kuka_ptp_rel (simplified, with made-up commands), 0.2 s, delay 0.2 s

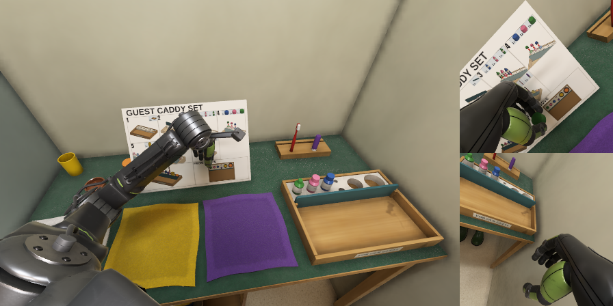R joints 2 54 24 125 64 -93 5, 386 -381 196, -1 -3 -100, 97 24 -1, 42, tips 15 18 124, 21 75 125, 4 75 125, -12 76 122, -28 78 109. L joints 27 44 -16 120 25 -104 53, 469 333 152, -1 1 -100, -87 -49 0, 16, tips 15 -31 124, 21 -62 125, 4 -63 125, -12 -57 121, -28 -59 109. Torso joints 434. Base. Head 30 42. Camera 94 41 610, 64 37 -67, 50 -87 0

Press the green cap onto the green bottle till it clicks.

R: PTP_REL {A1 -0.06, A2 -0.02, A3 0.10, A4 0.07, A5 0.02, A6 -0.03, A7 0.00}
R: GRIP(42.3)
L: PTP_REL {A1 5.02, A2 -5.73, A3 -4.67, A4 -5.12, A5 -2.93, A6 0.10, A7 -0.29}
L: GRIP(1.5)
L: SET_thumb({thumb_x 0.4, thumb_y -1.1, thumb_z 0.0})
